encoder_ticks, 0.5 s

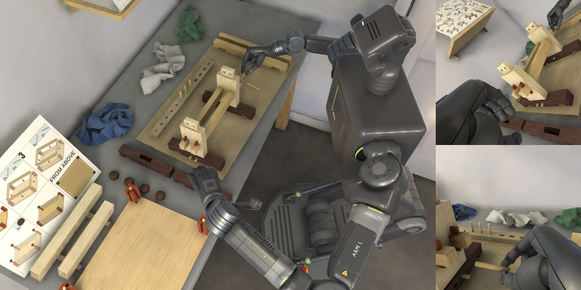R joints -46 33 44 127 72 -33 24, 319 -421 101, 52 48 -70, 81 -53 25, 0, tips 16 37 124, 17 55 126, 6 45 63, -10 43 56, -22 42 51. L joints 63 58 -60 106 112 -45 -50, 471 130 192, 23 -38 -90, -18 89 -42, 26, tips 15 -27 125, 21 -68 126, 4 -67 125, -12 -68 121, -27 -70 109. Torso joints 291. Base. Camera 412 679 1223, 2 -55 -83, -100 2 -3
1529,2419,2548,3495,2868,1670,2323,0,16,37,124,17,55,126,6,45,63,-10,43,56,-22,42,51,2760,2709,1368,3257,3326,1539,1482,26,15,-27,125,21,-68,126,4,-67,125,-12,-68,121,-27,-70,109,291,0,0,2048

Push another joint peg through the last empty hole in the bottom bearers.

1593,2381,2433,3475,2745,1686,2339,0,18,45,122,18,46,123,6,45,63,-11,42,56,-22,42,52,2760,2709,1368,3257,3326,1539,1481,26,15,-27,125,21,-68,126,4,-67,125,-12,-67,121,-28,-69,110,291,0,0,2048
